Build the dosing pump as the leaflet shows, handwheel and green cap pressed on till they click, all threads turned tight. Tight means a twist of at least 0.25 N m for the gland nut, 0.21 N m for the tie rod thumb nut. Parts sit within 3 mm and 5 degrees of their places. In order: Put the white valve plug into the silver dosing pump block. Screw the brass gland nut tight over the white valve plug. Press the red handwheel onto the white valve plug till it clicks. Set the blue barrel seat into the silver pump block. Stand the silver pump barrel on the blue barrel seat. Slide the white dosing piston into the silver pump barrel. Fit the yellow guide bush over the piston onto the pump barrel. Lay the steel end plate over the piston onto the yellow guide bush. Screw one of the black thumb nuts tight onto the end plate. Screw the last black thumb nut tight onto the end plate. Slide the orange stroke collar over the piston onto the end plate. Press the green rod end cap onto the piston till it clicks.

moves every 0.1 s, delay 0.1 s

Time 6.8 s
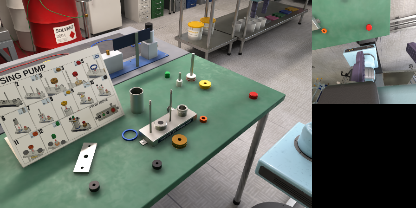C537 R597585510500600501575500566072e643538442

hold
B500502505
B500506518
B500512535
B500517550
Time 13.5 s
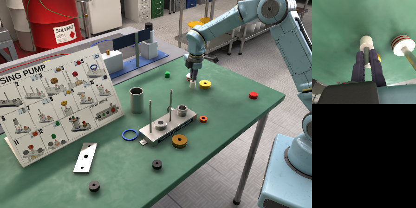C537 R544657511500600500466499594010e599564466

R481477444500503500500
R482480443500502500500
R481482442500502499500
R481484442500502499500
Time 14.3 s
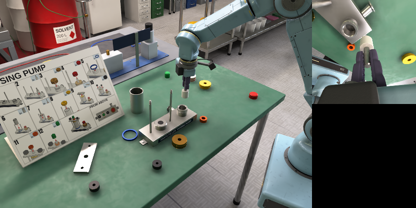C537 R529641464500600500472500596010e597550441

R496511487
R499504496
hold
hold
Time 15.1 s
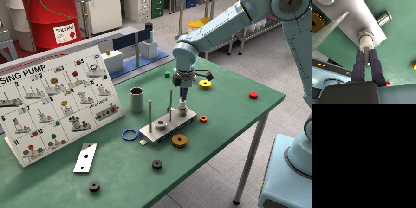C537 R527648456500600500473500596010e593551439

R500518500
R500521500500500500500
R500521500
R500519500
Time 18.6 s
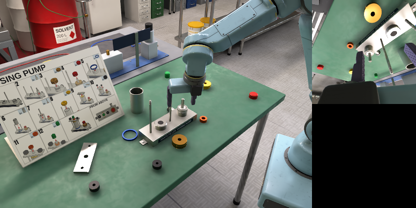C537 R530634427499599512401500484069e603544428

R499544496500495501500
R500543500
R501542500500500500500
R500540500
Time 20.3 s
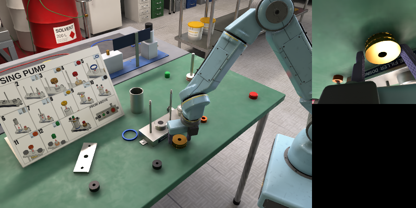C537 R529672425496599511403499476060e581558434

hold
hold
R500499500500500500484
hold
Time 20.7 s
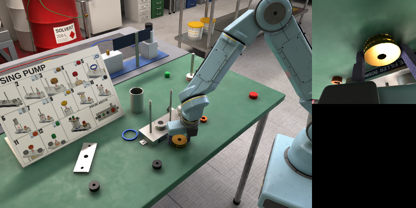C537 R529673425496599511403499476058e580558435

R500500500
hold
hold
hold
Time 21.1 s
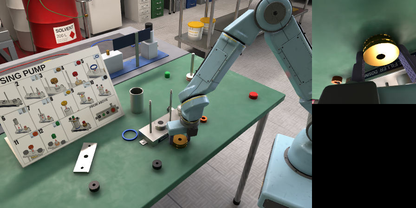C537 R529672425496599511403499476054e580558435

R500484500
R500467500
R500451501500499500500
R500443505500497500500
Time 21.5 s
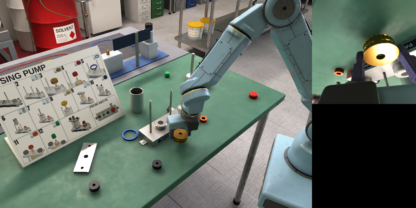C537 R529663425496599511403499476054e584555434

R501441514500491500500
R502444523500485500500
R501451533500480500500
R501459540500476500500
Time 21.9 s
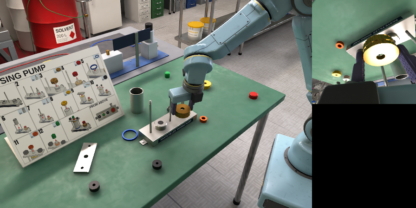C537 R529638433494599511408499460054e600546433

R501467545500472500500
R501473547500469500500
R500489546500470500500
R500508543501472500500e503513536
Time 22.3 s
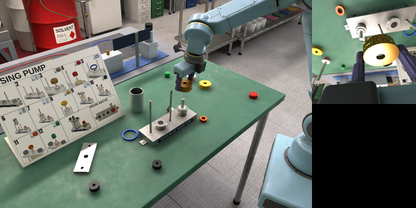C537 R530625452490599508433499425054e610544438

R499525532501479500500e499516538
R500535516500489500500
R500537503
R500534500500499500500
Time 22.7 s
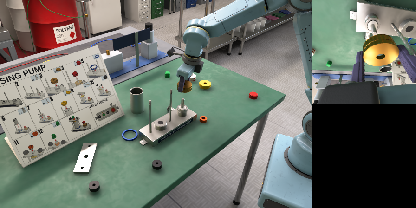C537 R529637464489599506454500411054e609550452

R500521500
hold
hold
R501499500
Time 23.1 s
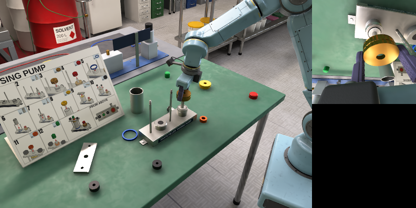C537 R529644464489599506455500411054e606553455

hold
R500503500
R499507500
R499511500
R500512500
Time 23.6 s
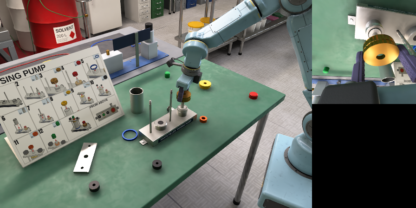C537 R529646464489599506454500411054e605554456

R500512500
R500512500
R500514500
R500516500
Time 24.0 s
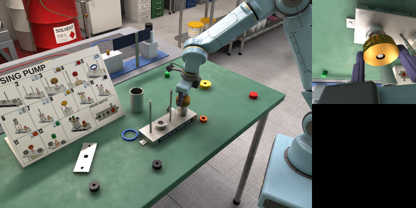C537 R529652464489599506454500411054e603556458

R500515500
R500511500
R500507499
hold
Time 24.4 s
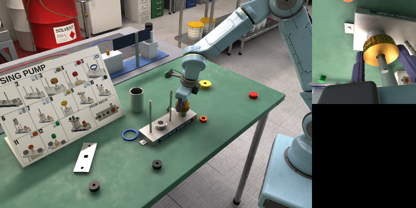C537 R529658464489599506454500411054e600558460

hold
R505501498495522495500
R509500495491545491500
R508500493493553494500
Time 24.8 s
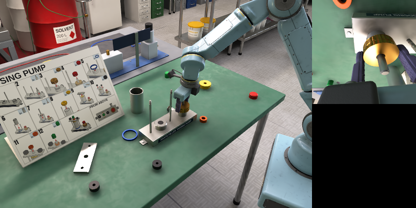C537 R531659463495600503436499423054e599559459

R506500492497553498500
R504500491499552499500
R502500490499553500500
R500500490500554500500
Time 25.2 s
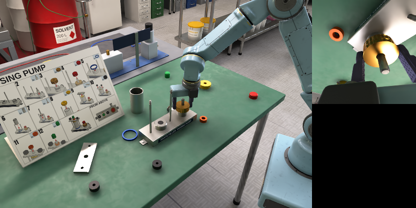C537 R534659459499600500400499490054e596556453

R498500490500555499500
R495500490500555499500
R493500491500556499500
R491500493500555499500
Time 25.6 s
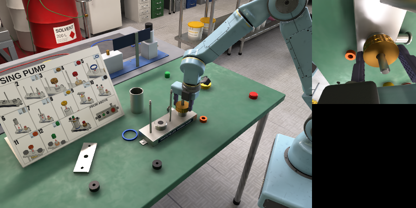C537 R532659453499600500425499566054e593553443

R490500495499555499500
R489500497499555499500
R488500499499554499500
R488500502499555500500
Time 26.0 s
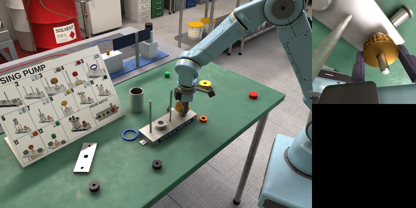C537 R528659451499600501497499600054e588553435

R489500504499555500500
R489500507499556500500
R491500509499555500500
R493500510499555500500
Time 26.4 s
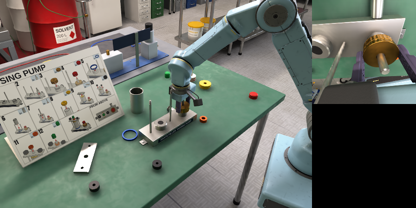C537 R522659452499600501571500570054e582555429

R495500511499553500500
R497500508499536501500
R500500504499515501500
hold
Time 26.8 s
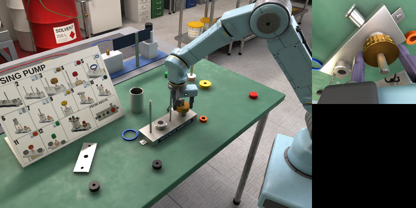C537 R520659455500600500599500516054e577557425

hold
R499501500500500501510
R498501500
R498500500
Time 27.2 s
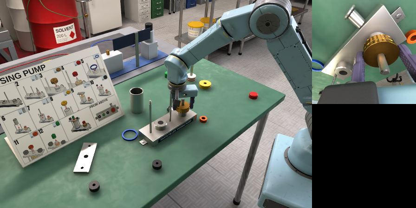C537 R520659456499600501599501515062e577557425

R499500499499496500500
R501499495499477501500
R504499491499456503500
R508499489499446503500
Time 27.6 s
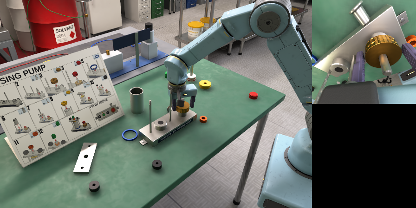C537 R520659454498600499593502538064e578557426

R509499490500444502500
R511500492501444501500
R513500494502444501500
R514500497501444502500
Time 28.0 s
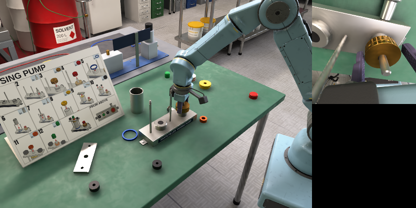C537 R524659450497600498533503594064e584554432

R515500500501444502500
R514500504501445501500
R513500506502444501500
R511501509502444501500
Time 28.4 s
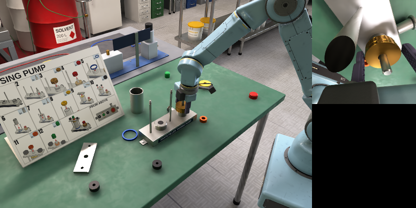C537 R531659451497600498450500587064e590553439

R509500511501445501500
R507500513501446500500
R505500514501447500500
R501500514501447500500
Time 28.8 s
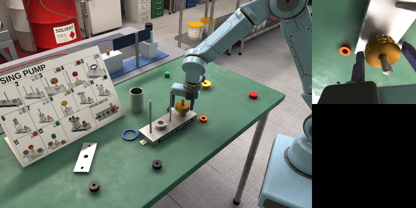C537 R534659456498600499402498521064e595553447

R498500514501447500500
R495500513501448500500
R493500512501449500493
R493500508501463500500
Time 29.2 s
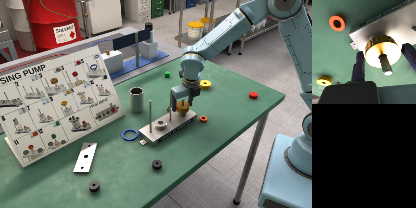C537 R533659462499600500417499444064e598557456

R496500502500483500481
R498500499
R500500500
hold
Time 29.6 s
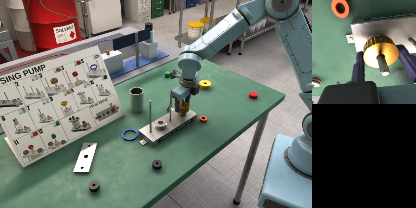C537 R531659463499600500433499425054e598560460

hold
R502500498500514500500
R505500494500534500500
R506500490500548500500
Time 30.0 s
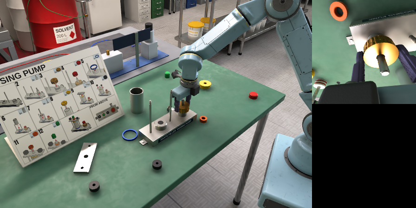C537 R532659462499600500423499437054e597559459

R504500488500553500500
R502500488500553500500
R499500488500553500500
R496500488500553500500
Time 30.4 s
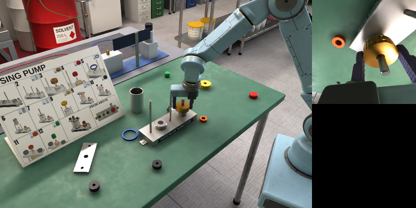C537 R534659457499600500401499510054e596555450

R494500489500554499500
R492500490500554500500
R490500492499554500500
R488500494499555500500
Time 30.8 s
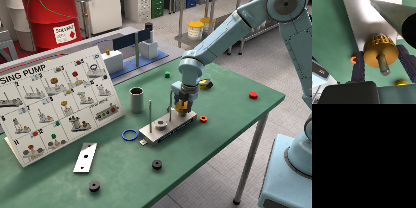C537 R531659452499600500440499580054e591553441

R487500497499556499500
R487500499499556499500
R487500502499557500500e487505490
R487501505499556500500
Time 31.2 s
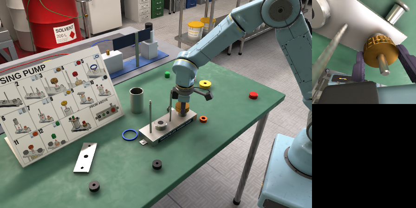C537 R526659451499600501520500598054e586554433

R489501507499555500500
R491501509499556500500
R493501511499556500500
R496501511499551500500
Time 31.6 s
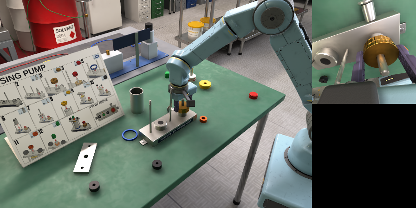C537 R521659454499600501587500550054e580556428

R498501507499530500500
hold
hold
R500500500499500500510
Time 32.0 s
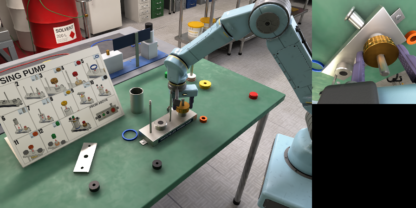C537 R520659456500600500599500514054e577558426

R499500500499500500505
R497500500500500500510
hold
hold
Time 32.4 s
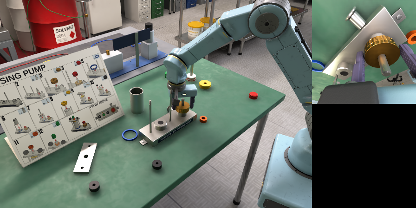C537 R519659456500600500599500514063e577558426

hold
R500500499499496501500
R502500494499476502500
R504500489499455503500
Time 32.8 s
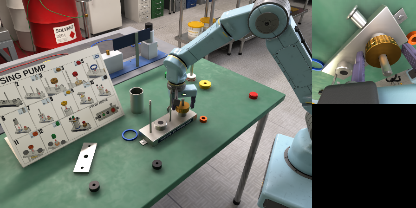C537 R519659456499600499598501521064e577558426

R507499487499445502500
R510499489500444502500
R512500492501444502500
R513500494502444502500
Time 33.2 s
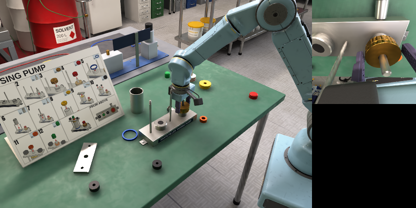C537 R523659451497600497552504585064e582555431

R514500497502444501500
R515500500501444501500
R514501504501444501500
R513500507501444501500
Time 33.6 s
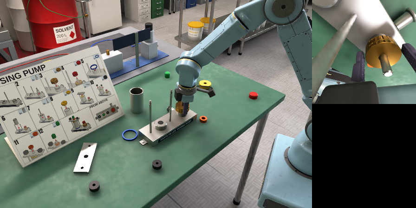C537 R529659450497600498470501595064e589553437

R512500509501444501500
R510501511501444501500
R507501513501445501500
R504500514502447501500
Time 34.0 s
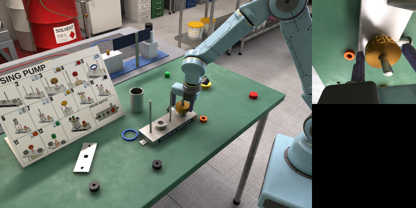C537 R534659454498600498408499540064e595553446

R501500514502447500500
R498500513501447499500
R495500514501448500500
R493499513501449500493
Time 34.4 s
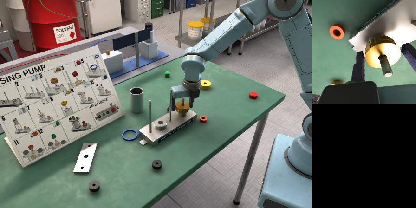C537 R534659460499600500408499461064e598556454

R493499508500463500500
R495501502500483500482
R498500498500496500500
hold
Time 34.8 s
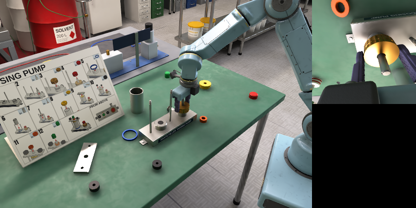C537 R531659463499600500433499425055e598560461

hold
hold
R503500497500514499500
R506501493500535499500
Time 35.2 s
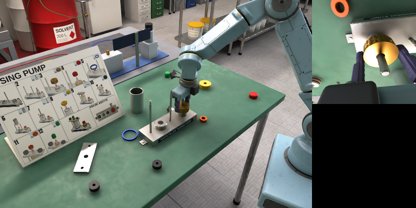C537 R531659463499600500432499427054e598560460

R506501490500548500500
R504501488500551499500
R502501487500552499500
R499501487500553499500
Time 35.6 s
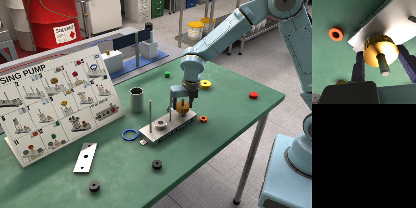C537 R533659459499600500401499488054e597556453

R497501487500554499500
R494501488500554499500
R491501489500555499500
R489501491499555500500
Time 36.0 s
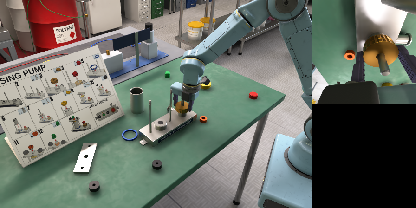C537 R532659453499600501423499564054e593553444

R487501493499556500500
R486501496499556500500
R485501499499557500500
R485501502499556500500e486506490
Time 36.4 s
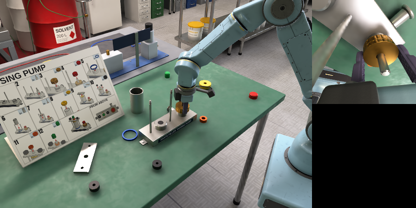C537 R528659451499600501496499600054e587553436

R486501505499556500500e487506492
R487501508499557500500
R489501510499557500500
R492501512500556501500
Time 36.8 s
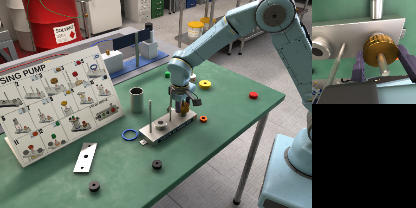C537 R522659452500600500573500569054e582556431

R494501512500552501500
R497501509500533500500
R499501504500512500500
R500501502
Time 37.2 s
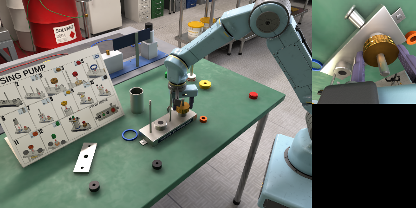C537 R520659456500600499599500515054e577558427

hold
R500501501501500501510
R499501501501500501505
R497501501500500500509
hold
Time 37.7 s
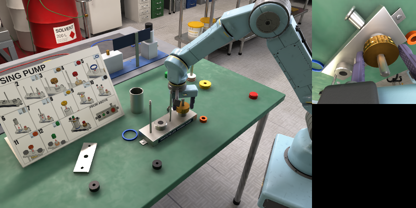C537 R520659456499600500599501515059e577558427

hold
hold
R500500499500497501500
R502499494499477502500
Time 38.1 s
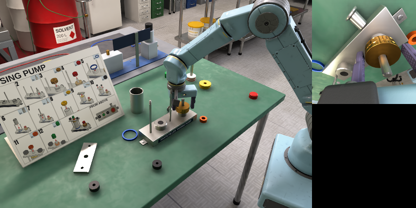C537 R519659456500600500599500515064e577558427

R504499489499455503500
R507499488499445502500
R509499489500444501500
R512500491501445502500
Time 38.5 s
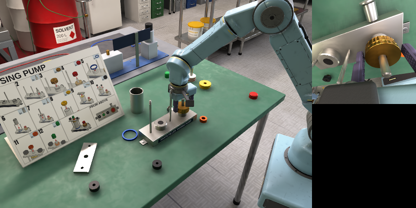C537 R521659452497600498576504565064e581556431

R514500494502445502500
R514500498502444501500
R514500500501443501500
R514501504501445501500
